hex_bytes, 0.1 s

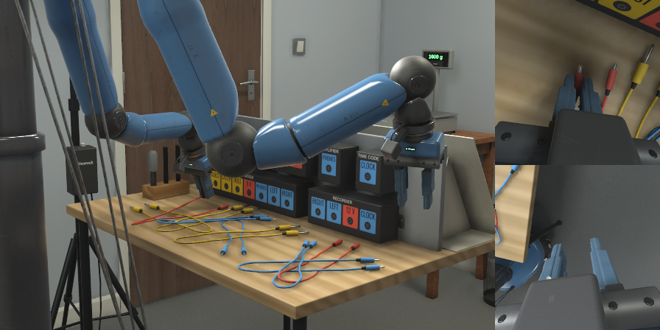R 299 289 1193, 12 97 23, 89 0 -45, 34. L -118 456 1955, 23 94 26, 76 0 -65, 11. Base. Camera 500, 0 19 98, 100 0 0

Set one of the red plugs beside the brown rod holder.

800800800800800800A3D7B277A70383680476EFFF800800800
